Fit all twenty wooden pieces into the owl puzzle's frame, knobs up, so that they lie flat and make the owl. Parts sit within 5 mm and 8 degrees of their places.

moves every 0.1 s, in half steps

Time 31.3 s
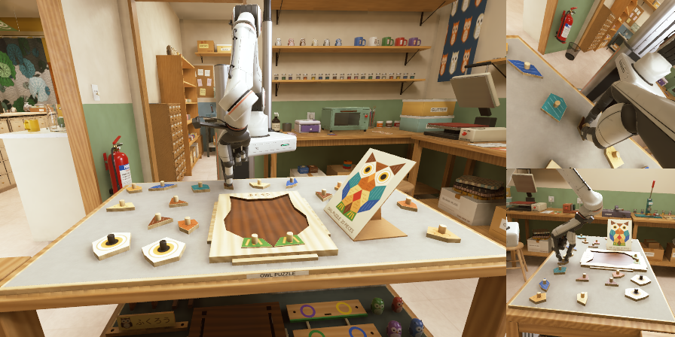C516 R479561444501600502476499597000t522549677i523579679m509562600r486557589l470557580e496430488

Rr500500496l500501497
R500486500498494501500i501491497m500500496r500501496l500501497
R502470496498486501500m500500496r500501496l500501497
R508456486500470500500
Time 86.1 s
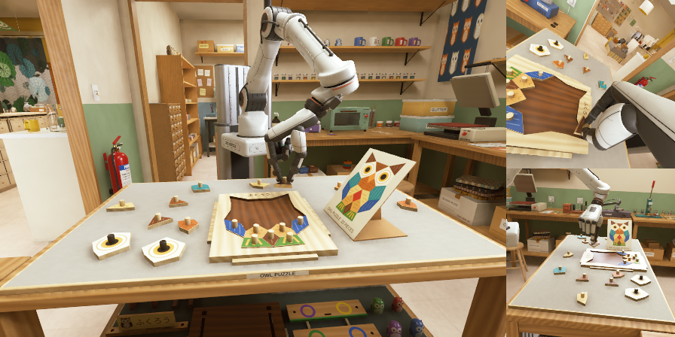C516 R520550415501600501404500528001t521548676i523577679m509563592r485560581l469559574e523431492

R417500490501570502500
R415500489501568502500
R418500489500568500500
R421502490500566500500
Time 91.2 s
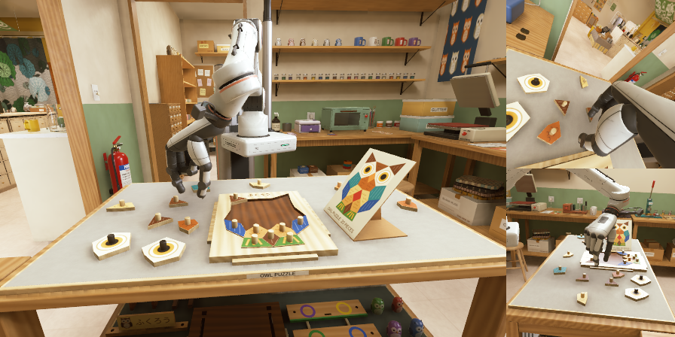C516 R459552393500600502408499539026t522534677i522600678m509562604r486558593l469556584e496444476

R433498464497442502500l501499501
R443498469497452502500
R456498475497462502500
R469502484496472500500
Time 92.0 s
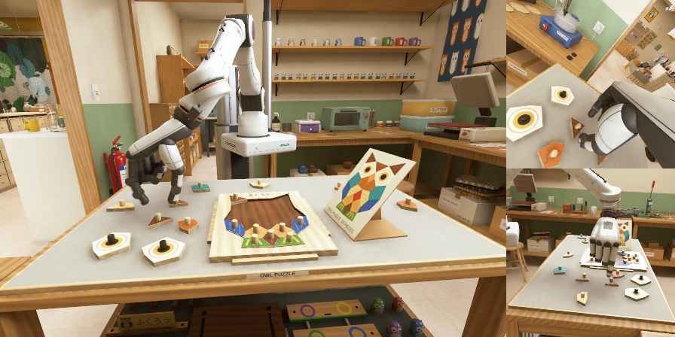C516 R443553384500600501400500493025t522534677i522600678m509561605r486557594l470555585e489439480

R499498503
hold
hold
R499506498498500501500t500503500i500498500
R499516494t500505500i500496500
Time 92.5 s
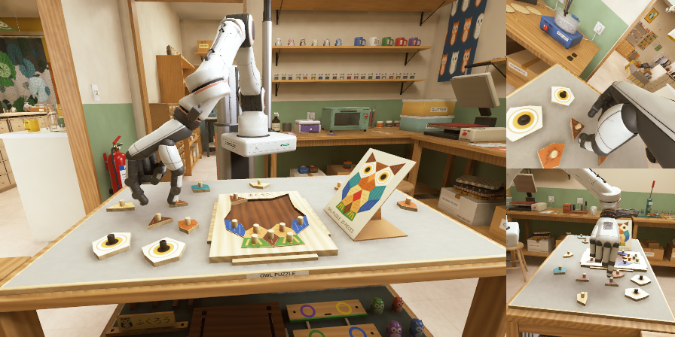C516 R443554384499600500400499493025t522534677i522600678m509561605r486557594l470555585e489440480

R499522491t500505500
R499522494498500501500t500505500i500496500
R499520498t500504500i500496500
R500516500t499504500i499496500
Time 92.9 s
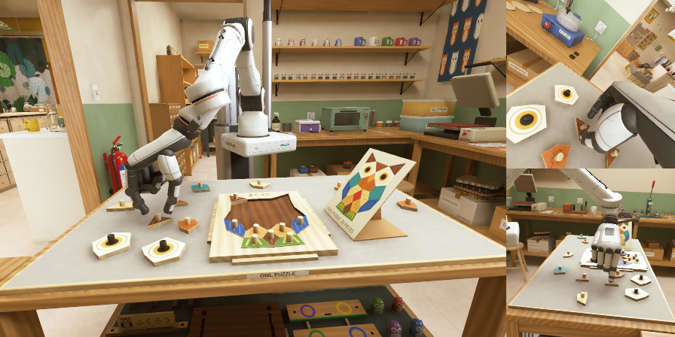C516 R443559382499600500400499492016t522541677i522595678m509561605r486557594l470555585e489443477

R500508500t499504500i499496500
R501504502t500504500i500495500
Rt500505500i500495500
Rt500505500i501495500
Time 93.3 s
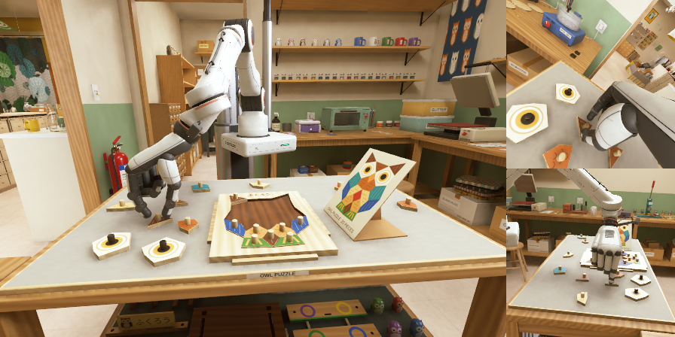C516 R443561382499600500400498493009t521545677i522590678m509561605r486557594l470555585e489444477

Rt500505500i501495500
Rt500505500i501495500
Rt500505500i500495500
Rt500505500i500495500
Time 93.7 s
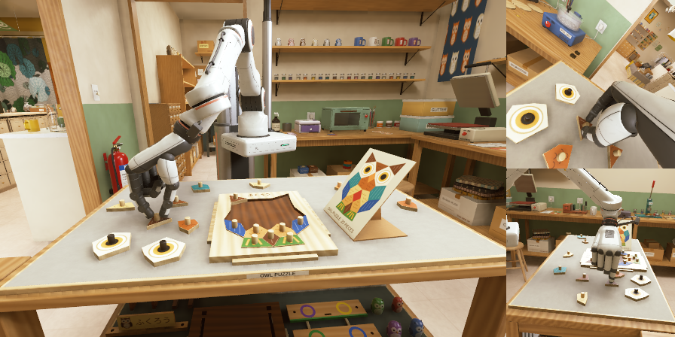C516 R443561382499600499400498492000t521552677i523584678m509562606r486557594l470555585e489444477

Rt500501499i500498499
Rt501505498i501495498m500500498r500501498l500501498
Rt500506498i501494498m500499495r500500496l501500496
Rr500500496l501501496
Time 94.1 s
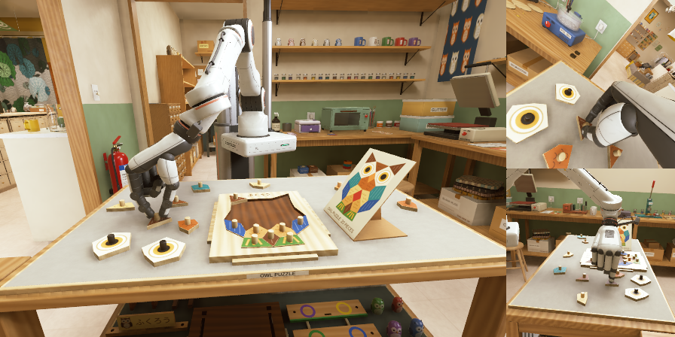C516 R443561382499600499400498493000t521552677i523582678m509562603r486557592l470556583e489444477

R501490502500496500500m500500495r500500496l501501496
R501478502500492500500t501506498m500500495r500500496l501501496
R508464497500480500500r500501496
R520454490500464500500m500500496r500501496l500501497
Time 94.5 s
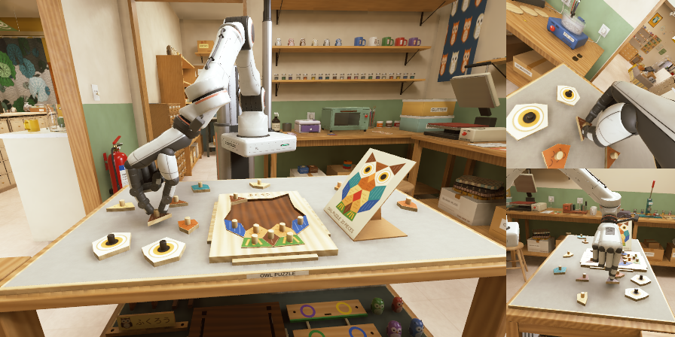C516 R443557381499600500401499485000t521553676i523582678m509561597r486557587l470557578e489441479

R537454477500450500500m500500496r500501496l500501497
R556464465500440500500
R568478458499434498500m500501497r499502498l500501498
R575488454499430498500
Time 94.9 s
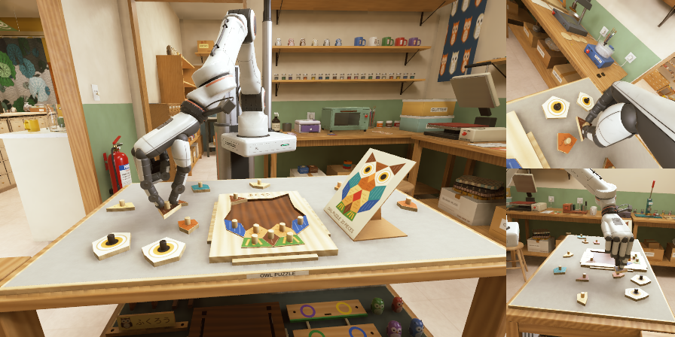C516 R452550375499600500413499450000t521553676i523582678m509562594r486558583l470558575e491434485

R574496456499432498500
R574498464499436498500m500501499r500501499
R571496475498440497500
R563496487496448498500
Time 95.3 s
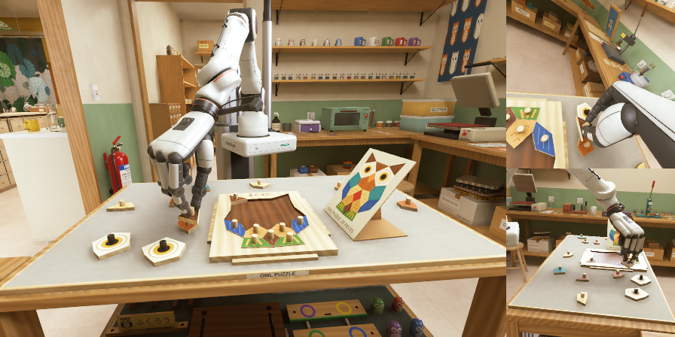C516 R468550366499600500448500415000t521553676i523582678m510563592r486560582l469559574e492433485

R554496497496456498500
R549498507498460497500
R543498513500464496500
R538500516500468496500
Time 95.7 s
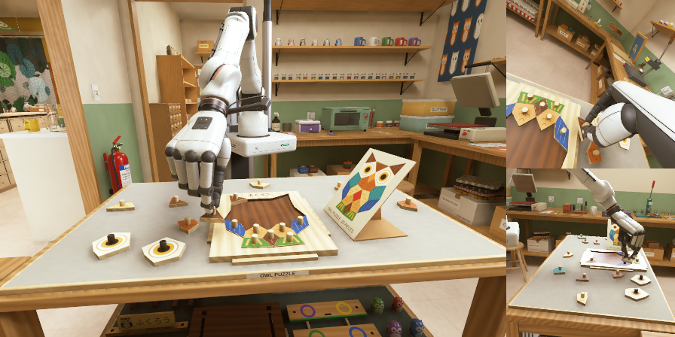C516 R481550366499600499481499402000t521553676i523582678m510564592r486560582l469559574e492432487

R537500517501470497500
R537500522501470497500
R536498525501468497500
R536498527501468497500
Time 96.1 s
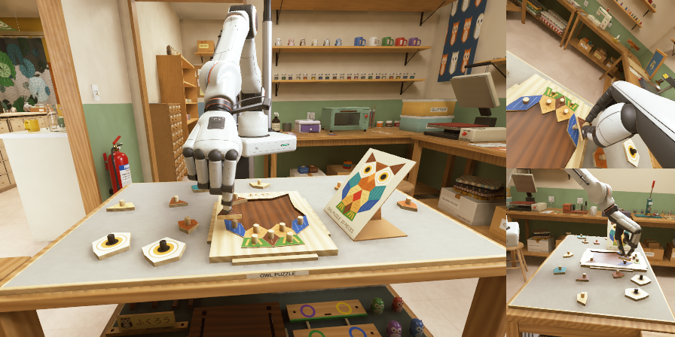C516 R488550370499600499504499400000t521553676i523582678m510564592r486560582l469559574e492430489

R536498532501464497500
R538498538501460497500
R539500544501456494500
R544498553501448494500
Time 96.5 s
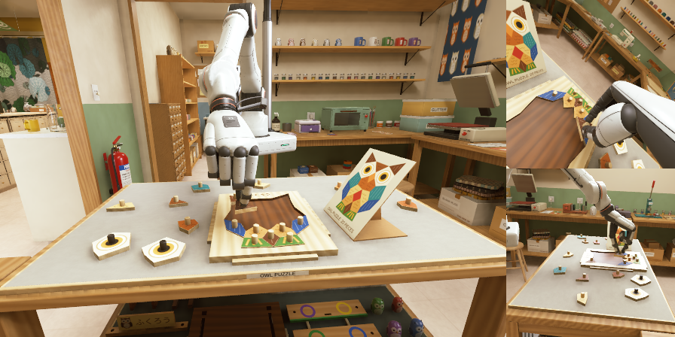C516 R496550378500600499533499406000t521553676i523582678m510564592r486560582l469559574e492428492

R551498563502438496500
R555498570502432499500
R558500575503430498500
R558500575504430495500
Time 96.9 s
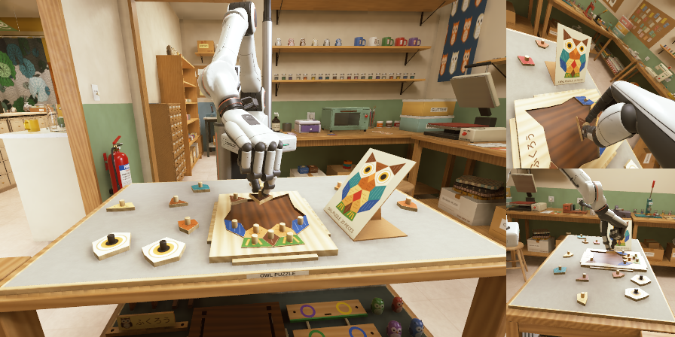C516 R506550390499600499569499428000t521553676i523582678m510564592r486560582l469559574e491426494

R555500574505430497500
R551500567505436497500
R547500560505442497500
R538506550505452497500
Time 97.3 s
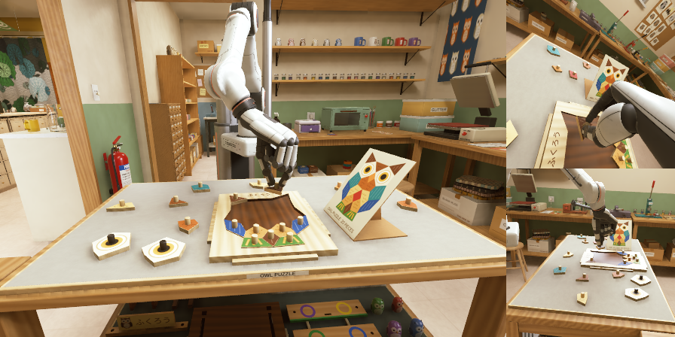C516 R517550404500600499595500469000t521553676i523582678m510564592r486560582l469559574e493426493

R529514539503460498500
R519522526503474498500
R507524512504488500500
R502516503504496500500
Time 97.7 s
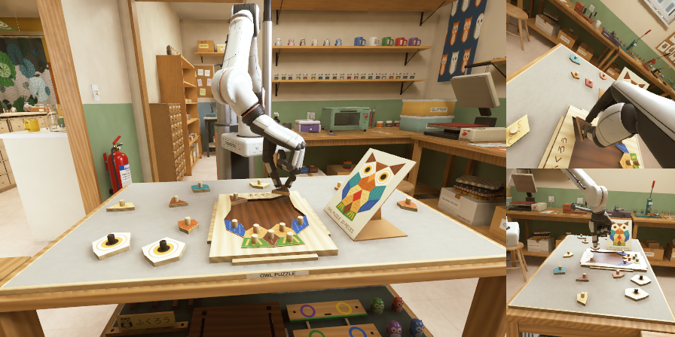C516 R522554411500600500600500494000t521553676i523582678m510564592r486560582l469559574e495429490

R501506502502498499500
hold
hold
R499498503
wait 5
